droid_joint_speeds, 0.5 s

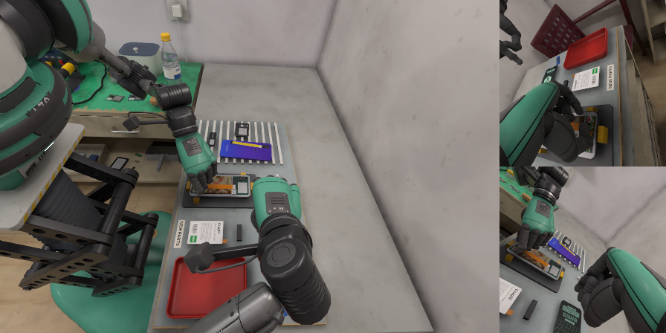R joints 49 39 -32 92 103 -78 -60, 506 -102 151, 0 37 -93, 1 93 37, 0, tips 21 44 81, 17 46 124, 6 44 74, -10 40 66, -22 38 60. L joints 22 35 -40 132 41 -74 -3, 358 14 54, 2 -4 -100, -49 87 -5, 5, tips 17 -33 106, 18 -62 108, 6 -44 74, -10 -40 66, -21 -39 60. Torso joints 218. Base. Camera 457 -335 538, 6 65 -75, 100 -2 6

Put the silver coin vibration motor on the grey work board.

[0.31, 0.03, -0.08, -0.22, -0.02, -0.24, 0.01, 1.00, 0.000, 0.000, 0.000, 0.001, 0.003, 0.001, 0.000, 0.000, 0.000, 0.000, 0.000, 0.000, 0.000, 0.000, 0.000, -0.06, -0.04, -0.01, 0.05, -0.20, -0.02, 0.21, 0.95, 0.000, 0.000, 0.000, 0.000, 0.000, 0.000, 0.000, 0.000, 0.000, 0.000, 0.000, 0.000, 0.000, 0.000, 0.000, 0.000, 0.000, 0.000, 0.000]
